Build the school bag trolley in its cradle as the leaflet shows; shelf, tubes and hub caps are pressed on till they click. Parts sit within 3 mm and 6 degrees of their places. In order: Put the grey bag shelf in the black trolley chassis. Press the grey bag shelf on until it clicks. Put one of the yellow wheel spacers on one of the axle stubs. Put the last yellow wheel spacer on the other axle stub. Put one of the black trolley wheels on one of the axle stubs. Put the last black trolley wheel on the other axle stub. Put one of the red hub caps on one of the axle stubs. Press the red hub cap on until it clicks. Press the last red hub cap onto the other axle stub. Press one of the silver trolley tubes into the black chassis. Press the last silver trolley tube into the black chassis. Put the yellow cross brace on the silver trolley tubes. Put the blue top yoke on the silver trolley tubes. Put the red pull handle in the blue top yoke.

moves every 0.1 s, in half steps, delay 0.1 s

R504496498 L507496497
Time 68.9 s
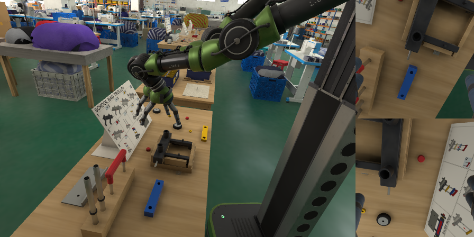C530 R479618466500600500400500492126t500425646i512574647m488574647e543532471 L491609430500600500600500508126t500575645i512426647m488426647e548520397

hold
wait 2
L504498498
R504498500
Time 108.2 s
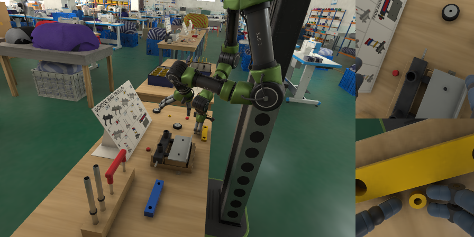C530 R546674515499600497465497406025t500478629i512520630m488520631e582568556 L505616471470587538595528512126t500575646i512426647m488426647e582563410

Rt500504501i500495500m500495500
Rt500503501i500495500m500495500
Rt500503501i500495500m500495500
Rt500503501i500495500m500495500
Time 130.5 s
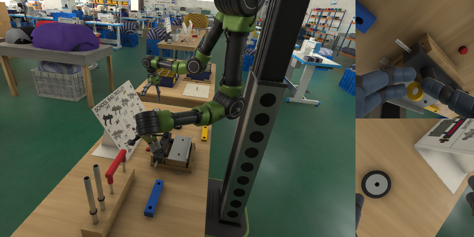C530 R465644572489584447431455443126t500425645i512574647m488574646e535579552 L485640421523592532441487580010t500515629i512493630m488484631e559586433

L510566443502460469500
L508570451504458470500
L506572462504458470500
L503574472504458470500
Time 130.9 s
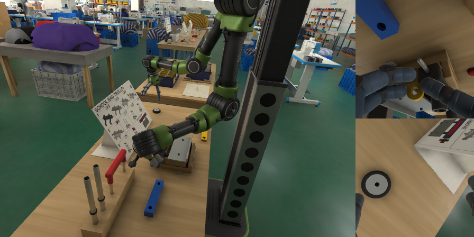C530 R465644572489584447431455443126t500425645i512574647m488574646e535579552 L487651413531586540423497564010t500515629i512493630m488484631e552586430

L502574480505460473500
L502554489502472480500
L501530494
hold
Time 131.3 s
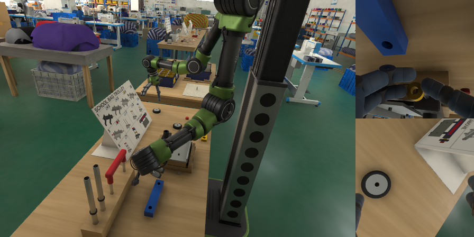C530 R465644572489584447431455443126t500425645i512574647m488574646e535579552 L487661410534580549413508548010t500515629i512493630m488484631e547586426

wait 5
L502500501
hold
hold
L500504512503502499500
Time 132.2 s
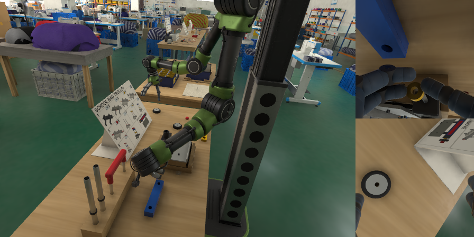C530 R465644572489584447431455443126t500425645i512574647m488574646e535579552 L487662410534580549412509547010t500515629i512493630m488484631e547586426

L499508521
L501508526504504500500
L503504523
L503500518
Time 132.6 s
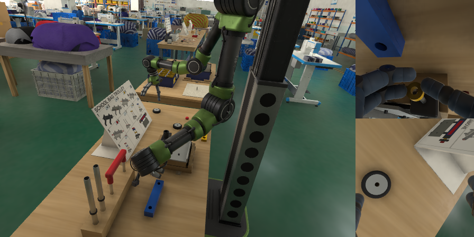C530 R465644572489584447431455443126t500425645i512574647m488574646e535579552 L487663412535580549413508548010t500515629i512493630m488484631e547586426

L504498516
L505500515
L505500515
hold
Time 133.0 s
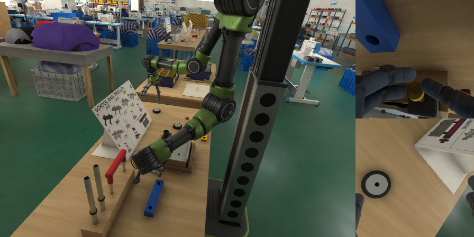C530 R465644572489584447431455443126t500425645i512574647m488574646e535579552 L487663415535579550413508549010t500515629i512493630m488484631e548586427

hold
hold
hold
L502498508490502501500
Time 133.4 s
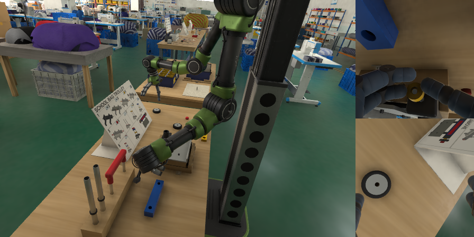C530 R465644572489584447431455443126t500425645i512574647m488574646e535579552 L488663416535579550413508549010t500515629i512493630m488484631e549586427

L503496518482504503500
L506496529482504503500
L508498533m500502499
L507498532495500501500
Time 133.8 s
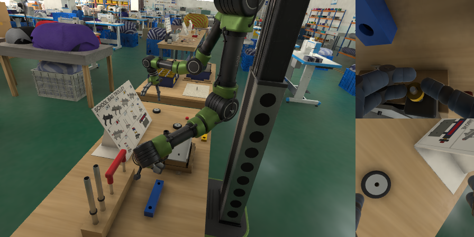C530 R465644572489584447431455443126t500425645i512574647m488574646e535579552 L488663418535583544414510550010t500515629i512493630m488484631e552586429

L507500527
Li500501500
hold
L502498504
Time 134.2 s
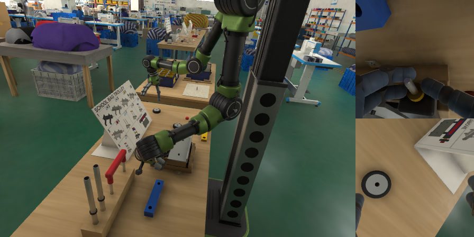C530 R465644572489584447431455443126t500425645i512574647m488574646e535579552 L489663423535584542414511550010t500515629i512493631m488484631e555586431

hold
hold
hold
R507508500510498499500t500504500i500495500m500495500 L501498498
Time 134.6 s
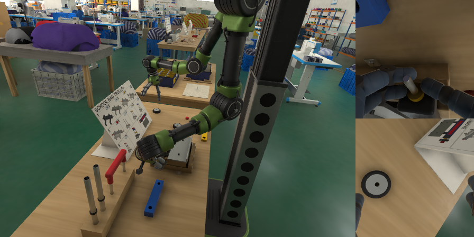C530 R465644572489584447431455443126t500425645i512574647m488574646e535579552 L489663423535584542414511549010t500515629i512493631m488484631e556586431

R512516500520496498500t500512500i500488500m500487500 Lm500501500
R517524499528496496500t500512500 L500498496t500501500i500499500m500499500
R519526500533494496500t500511500i500490500m500488500 L499496495t500503500i500498500m500498500
R519526500535494495500t500511500i500490500m500488500 L496488484t500504500i500496500m500496500
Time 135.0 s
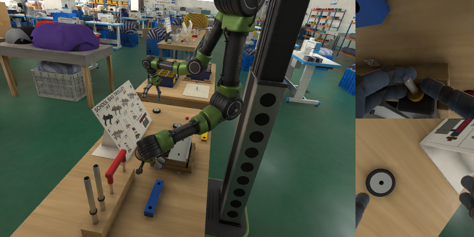C530 R466646572491588454432461438112t500434646i512564647m488563647e537580550 L489663423535584542414511549010t500515629i512493631m488484631e556586431

R519526500535494495500t500511500i500489500m500488500 L490478471t500505500i500495500m500495500
R519528500534496494500t500511500i500490500m500488500 L480462451t500509500i500482499m500491500
R519528500533496496500t500511500i500490500m500490500 L476450439499504502500t500507500i500482498m500494500
R519528500533496496500t500509500i500490500m500495500 L478436452495516501500i500485498
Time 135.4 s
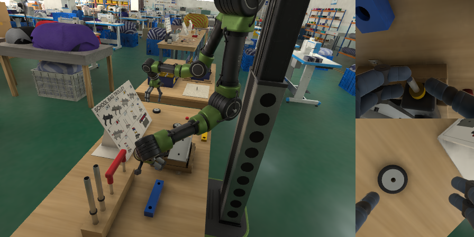C530 R469651573494595471433475430087t500447646i512553647m488550647e540582546 L487660419534584542414511549022t500521629i512485632m488479631e554586430

R519528500534494497500t500504500i500496500m500496500 L487428476489532503500i500495500
R519528500535494495500t500503500i500496500 L495426501485542505500i500501500
R519528500533496496500t500503500m500496500 L502430520483548509500i500503501
R513520501523498497500t500510499i500493499m500492499 L509436536484548511500
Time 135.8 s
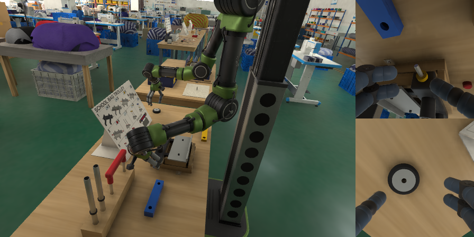C530 R471655573497599488434489425073t500454646i512545647m488544647e543583542 L484650414538586533420512559035t500526629i512473630m488475631e550586428

R510512499513498498500t500502500i500498500m500498500 L512444547485548514500
Rt500499500m500502500 L516452559487548518500i500501500
Ri500502500 L518458567489546522500
Rt500497500 L524466577493546524500
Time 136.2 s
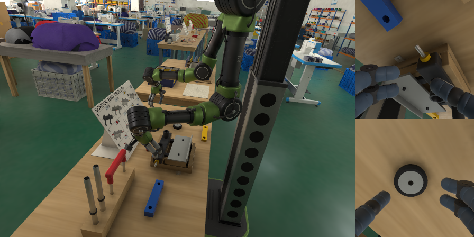C530 R473658573499600498435498424065t500459646i512542647m488540646e545584541 L485641420538591515438513577034t500526629i512475631m488475631e555586430

Rm500501500 L526472585494546526500
L530478595495544527500
L531484600497544528500
L534490607499542530500
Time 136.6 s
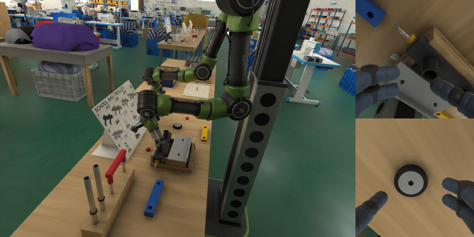C530 R473658573499600499435498424069t500456646i512543647m488543646e545584541 L488636432527596502457510590034t500526629i512475631m488475631e566585430

R500498500 L537496610502542532500
L538500616503540534500
L541506620505540535500
L542510625505540535500
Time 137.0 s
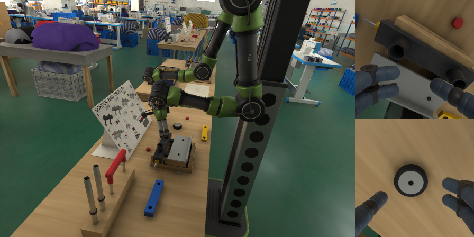C530 R473658573499600499435498424070t500456646i512543647m488543646e544584541 L493635449511599496478506597034t500526629i512475631m488475631e577582423

L544516629506540536500
L545520632508538537500
L547526633508538537500
L547530633510536538500
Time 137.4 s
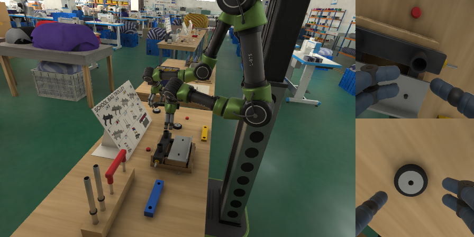C530 R473658573499600499435498424070t500456646i512543647m488543646e544584541 L499637469491600497499502600034t500526629i512475631m488475631e578580409

L548534634510536538500
L549538632510536538500
L550540630510536538500
L549544625510536538500
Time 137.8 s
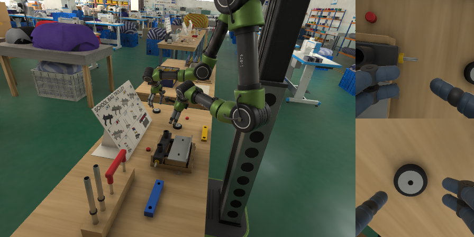C530 R473658573499600499435498424070t500456646i512543647m488543646e544584541 L505642490470595504518501598034t500526629i512475631m488475631e567580399

L548548619509536540500
L546552611507536539500
L544554603505536538500
L541554592505536538500
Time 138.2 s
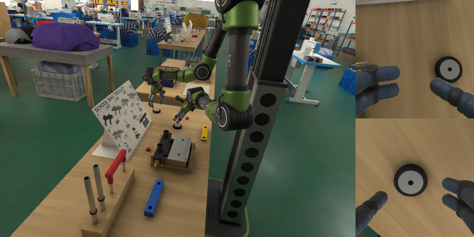C530 R473658573499600499435498424070t500456646i512543647m488543646e544584541 L512649509453587515536504593034t500526629i512475631m488475631e555583403

L537552575504534537500
L526538550502524527500
L517522526
L508508510
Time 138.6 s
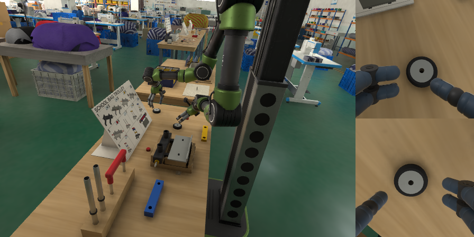C530 R473658573499600499435498424070t500456646i512543647m488543646e544584541 L517657522440576526550511586034t500526629i512475631m488475631e550585411

hold
hold
hold
Lt500502502i500498502m500498502
Lt500513511i500488510m500488510
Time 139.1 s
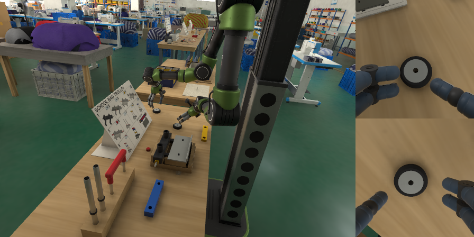C530 R473658573499600499435498424070t500456646i512543647m488543646e544584541 L517658523439574527552512584034t500526629i512475631m488475631e549585412

Lt500530517i500470516m500470516
Lt500541514i500462514m500462514
Lt500536506i500467507m500467507
hold
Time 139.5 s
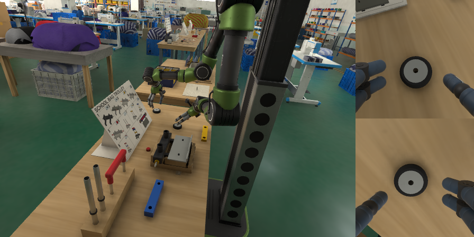C530 R473658573499600499435498424070t500456646i512543647m488543646e544584541 L517658523439574527552512584086t500552646i512449646m488449646e549585412

Lt500510499i500488499m500488499
hold
Lm500496499
Lt500491500i500509500m500509500
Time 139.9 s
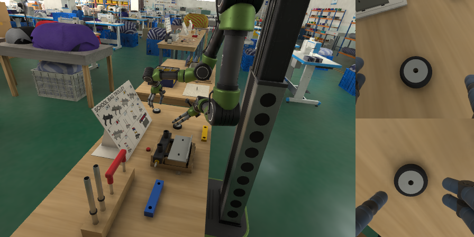C530 R473658573499600499435498424070t500456646i512543647m488543646e544584541 L517658523439574527552512584126t500575646i512426647m488426647e549585412

Lt500488500i500512500m500512500
Li500511499m500511499
Lt500490499i500510499m500510499
Lt500490500i500511500m500511500
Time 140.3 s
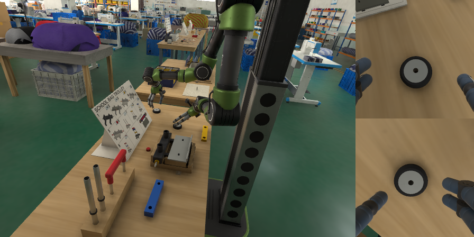C530 R473658573499600499435498424070t500456646i512543647m488543646e544584541 L517658523439574527552512584108t500564646i512438647m488438647e549585412

Lt500489500i500512500m500512500
Lt500489500i500512500m500512500
Lt500489500i500511500m500511500
Lt500491500i500505500m500505500
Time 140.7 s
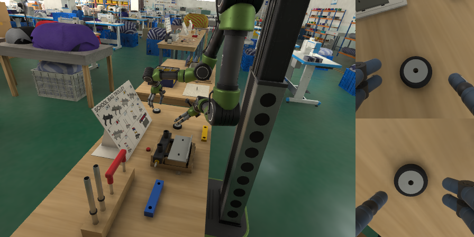C530 R473658573499600499435498424070t500456646i512543647m488543646e544584541 L517658523439574527552512584082t500551646i512452647m488452647e549585412

Lt500496500i500504500m500504500
Lt500498500
Lt500491499i500509500m500509500
Lt500497500i500503500m500503500
Lt500489499i500508500m500508500
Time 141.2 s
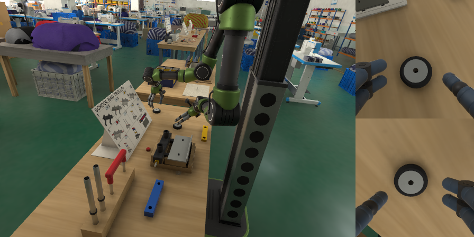C530 R473658573499600499435498424070t500456646i512543647m488543646e544584541 L517658523439574527552512584069t500544646i512458647m488458647e549585412

L496508502t500503500i500497500m500497500
L489526507500502500500t500504500
L479540511
L477550512
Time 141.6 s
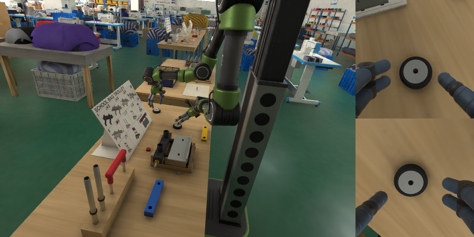C530 R473658573499600499435498424070t500456646i512543647m488543646e544584541 L517659524439574527552512584063t500540645i512460647m488460647e549585413

L477548512
L482542508
L488530504
L493518503
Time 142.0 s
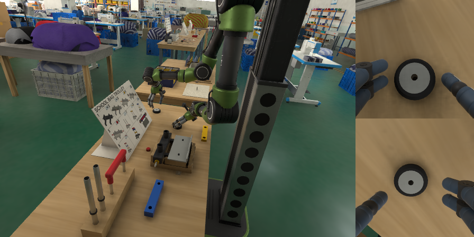C530 R473658573499600499435498424070t500456646i512543647m488543646e544584541 L513667525439574528553512584068t500543646i512458647m488458647e549586418

hold
L500502500
hold
hold
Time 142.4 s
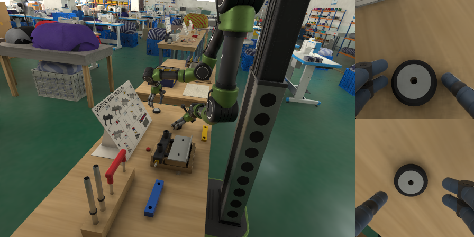C530 R473658573499600499435498424070t500456646i512543647m488543646e544584541 L512669526439574528553512584068t500543645i512458647m488458647e549586420

Lt500496500i500504500m500504500
Lt500493500i500505500m500505500
Lt500495500
Lt500495500i500505500m500505500
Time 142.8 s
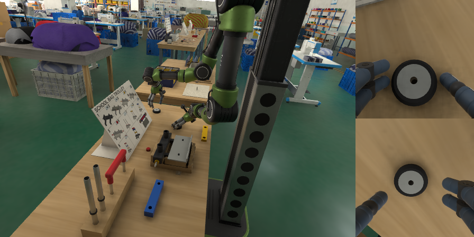C530 R473658573499600499435498424070t500456646i512543647m488543646e544584541 L512669526439574528553512584061t500540646i512461647m488461647e549586420

Lt500495500i500505500m500505500
Li500505500m500505500
Lt500497500i500502500m500502500
Lt500493499i500505499m500506499
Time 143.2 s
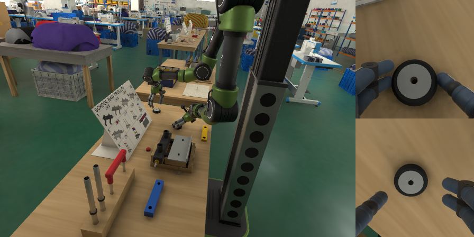C530 R473658573499600499435498424070t500456646i512543647m488543646e544584541 L512669526439574528553512584053t500536646i512467647m488465647e549586420

Lt500487497i500508498m500510498
Lt500486497i500510498m500512498
L501496498t500486497i500509499m500514498
L503486499t500490498i500504500m500513498
L501472498t500493499i500500501m500511498
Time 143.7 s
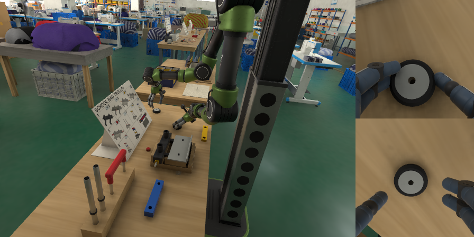C530 R473658573499600499435498424070t500456646i512543647m488543646e544584541 L512669526439574528553512584046t500532645i512474645m488464647e549586420

L497450498498496499500t500496500i500498501m500510499
L488432493495488497500t500497500i500496500m500508499
L475412483491478495500t500498500i500496500m500507499
L465398470487468490500t500498500i500496500m500506499
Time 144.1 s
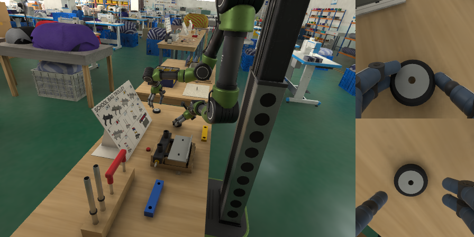C530 R473658573499600499435498424070t500456646i512543647m488543646e544584541 L511663525439575526552513585047t500533645i512474646m488464647e550586418

L458392454485460486500t500499500
L453394437485454482500t500497500i500500501m500508499
L455404420486452480500t500494499i500502500m500509499
L458414407489452479500t500492499i500504500m500510499
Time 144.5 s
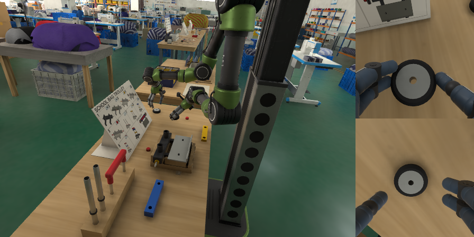C530 R473658573499600499435498424070t500456646i512543647m488543646e544584541 L505648519441580509536516592050t500534646i512470646m488465647e551586415

L461426398490452478500
L463434390491452476500t500494499i500501500m500508499
L465444386495454474500t500497499i500498500m500507499
L468452381496454472500i500497500m500506499
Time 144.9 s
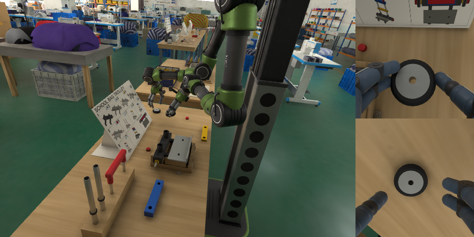C530 R473658573499600499435498424070t500456646i512543647m488543646e544584541 L499635504452587491514517598047t500533646i512473646m488465647e554585411

L470462378498454473500t500498500i500497500
L474468375499454471500t500498500m500505499
L476474376501456470500t500496500i500501500m500508499
L479480376504456470500t500493499i500502500m500509499
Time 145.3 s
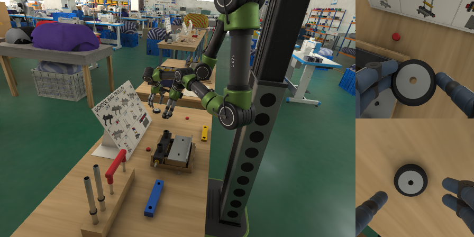C530 R473658573499600499435498424070t500456646i512543647m488543646e544584541 L494629485469593481492518598050t500535646i512470646m488465647e561584408

L479486378506456471500t500492499i500503500
L482494378507458469500
L485498381508458470500t500495499i500501500m500507499
L484502383510458468500t500497499i500498500m500507499
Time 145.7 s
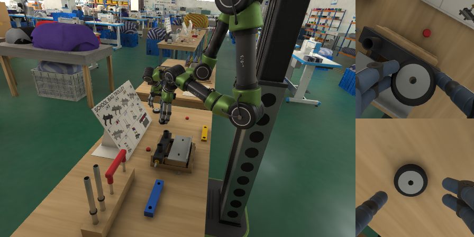C530 R473658573499600499435498424070t500456646i512543647m488543646e544584541 L491626466490597479473518595048t500533646i512473646m488465647e570582410

L486506387511458469500t500498499m500506499
L487512390513460470500t500498500i500497500m500505499
L487516392515460471500
L487520397517460471500t500494500i500501500m500508499
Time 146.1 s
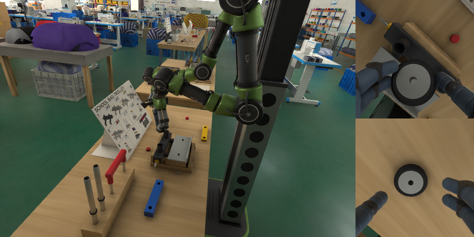C530 R473658573499600499435498424070t500456646i512543647m488543646e544584541 L489627448511598485455518588049t500534645i512471646m488465647e574583420

L488524400519460472500t500492499i500503500m500509499
L489528405521460473500t500491498
L491532409521462473500t500494499m500508499
L491536413523462474500t500496499i500499500m500507499
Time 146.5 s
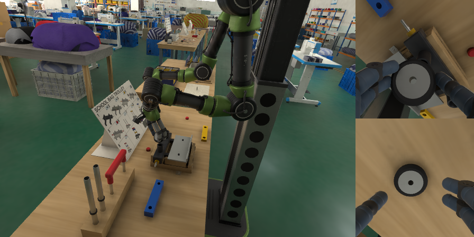C530 R473658573499600499435498424070t500456646i512543647m488543646e544584541 L487631433528596500440517578048t500533646i512472646m488465647e568584429

L493540419524462475500t500498500i500498500m500507499
L492542423526460476500t500498500i500497500m500506499
L493546430527460479500t500499500m500505499
L495550434528462480500
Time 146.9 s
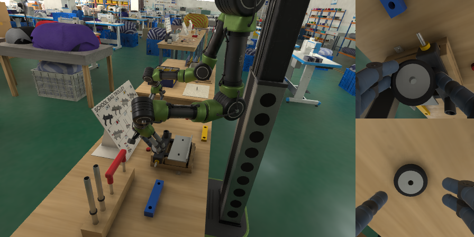C530 R473658573499600499435498424070t500456646i512543647m488543646e544584541 L486637420539590520427517566049t500534646i512471646m488465647e557586430

L495554441527462481500t500496499m500507499
L498558445529462482500t500493499i500502500m500508499
L498562452530460485500t500492498i500504499m500509498
L500566458530460488500
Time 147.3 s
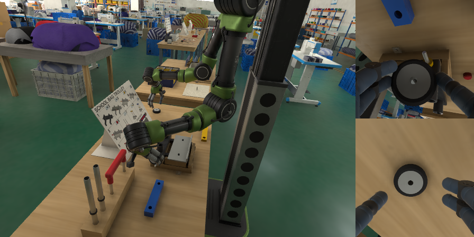C530 R473658573499600499435498424070t500456646i512543647m488543646e544584541 L485645411542580542416516552050t500534646i512470646m488465647e547586426

L500570465529460490500t500494499i500502500m500508499
L501570470528462491500t500496499i500499500m500508499
L504552481520472493500t500497500m500507499
L503530490i500498500
